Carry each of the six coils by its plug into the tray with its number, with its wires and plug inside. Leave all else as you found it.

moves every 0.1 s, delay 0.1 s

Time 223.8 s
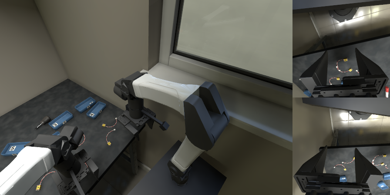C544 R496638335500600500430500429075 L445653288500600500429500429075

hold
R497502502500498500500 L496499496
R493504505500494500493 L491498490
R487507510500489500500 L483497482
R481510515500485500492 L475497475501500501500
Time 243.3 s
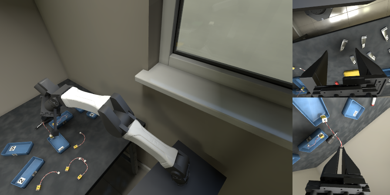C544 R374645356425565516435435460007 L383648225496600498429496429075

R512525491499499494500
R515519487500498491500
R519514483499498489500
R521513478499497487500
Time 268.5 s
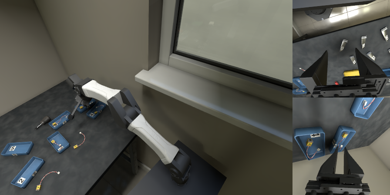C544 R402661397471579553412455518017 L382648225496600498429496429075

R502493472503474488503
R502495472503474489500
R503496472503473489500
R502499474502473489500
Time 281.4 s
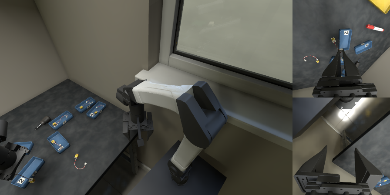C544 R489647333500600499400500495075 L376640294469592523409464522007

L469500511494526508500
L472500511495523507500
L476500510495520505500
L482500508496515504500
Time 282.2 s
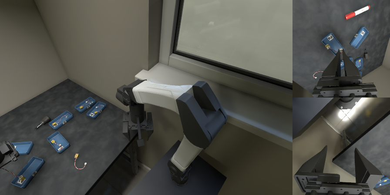C544 R489647333500600499400500495075 L360639299468591528435458563007

hold
hold
hold
hold
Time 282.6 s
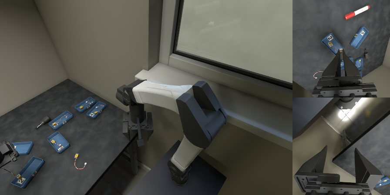C544 R489647333500600499400500495075 L360639299468591528435458563007

hold
hold
hold
hold
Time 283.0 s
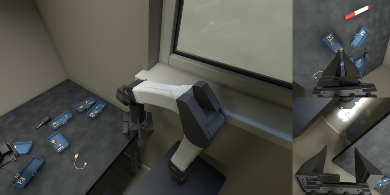C544 R489647333500600499400500495075 L360639299468591528435458563007

hold
hold
hold
hold
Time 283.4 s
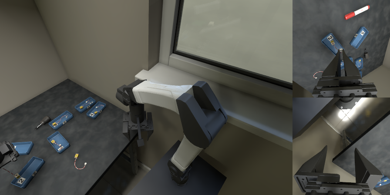C544 R489647333500600499400500495075 L360639299468591528435458563007

hold
hold
L500509501
L502518501
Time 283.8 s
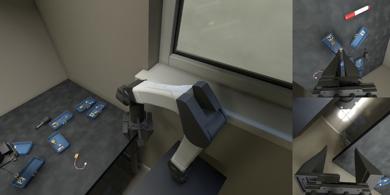C544 R489647333500600499400500495075 L361639299468591528435458563007

L501529500
L501535502
L503535507500500499500
L505530513500500498500
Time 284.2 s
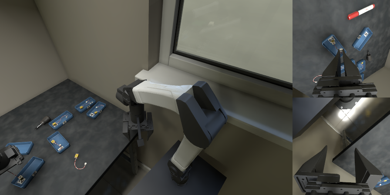C544 R489647333500600499400500495075 L361650300468591528435458563007

L507525521500499497500
L509522526500499497500
L510520530501499495500
L511520528502498493500
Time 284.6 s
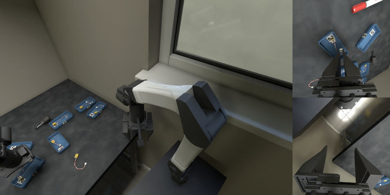C544 R489647332500600499400500495075 L364659308471592528433460562007

L510521523503497490500
L508523515503496488500
L508526507503496487500
L505526501503497489500
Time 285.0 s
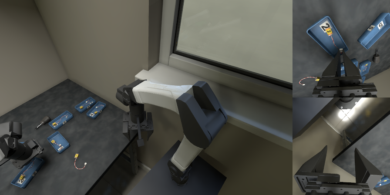C544 R489647333500600499400500495075 L367666316483593532425467557007

L502522498502498493500
L501517498501498496500
hold
L500507498
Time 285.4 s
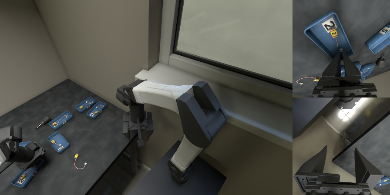C544 R489647332500600499400500495075 L368673316490593534421472554007

L500505498
hold
L500506498499500499507
hold
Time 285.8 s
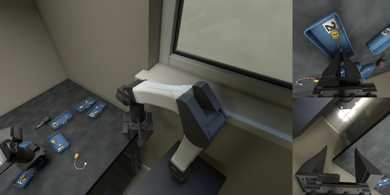C544 R489647333500600499400500495075 L368673316490594534421472554014

L500502498
L499490498
L500479497500499500500
L507471498501498500500
